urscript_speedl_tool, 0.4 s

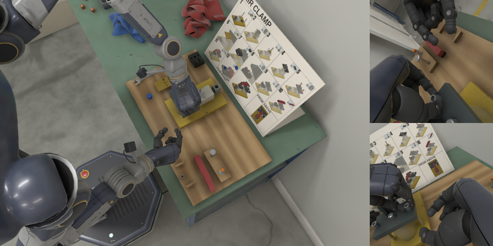R -63 910 334, 9 47 88, 100 0 -10, 10, tips 15 29 124, 15 64 125, 6 43 74, -10 40 66, -21 39 59. L -7 930 423, 20 98 6, -25 0 97, 1, tips 16 -36 124, 16 -58 125, 7 -45 63, -10 -42 56, -22 -41 51. Base. Camera 1049, -2 93 37, 100 2 0

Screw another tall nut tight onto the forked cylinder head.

speedl(in_tool([0.000, 0.000, 0.000, 0.00, 0.00, 0.00]), a=5) # right
rq_move(229) # right
set_thumb([0.000, 0.000, 0.000]) # right
set_index([0.000, 0.000, 0.000]) # right
set_middle([0.000, 0.000, 0.000]) # right
set_ring([0.000, 0.000, 0.000]) # right
set_little([0.000, 0.000, 0.000]) # right
speedl(in_tool([0.002, 0.002, -0.001, -0.02, 0.01, -0.10]), a=5) # left
rq_move(255) # left
set_thumb([0.000, 0.032, 0.012]) # left
set_index([-0.005, -0.028, 0.011]) # left
set_middle([0.000, 0.000, 0.000]) # left
set_ring([-0.001, -0.003, -0.003]) # left
set_little([0.000, 0.000, 0.000]) # left
set_base([0.000, 0.000, 0.000])
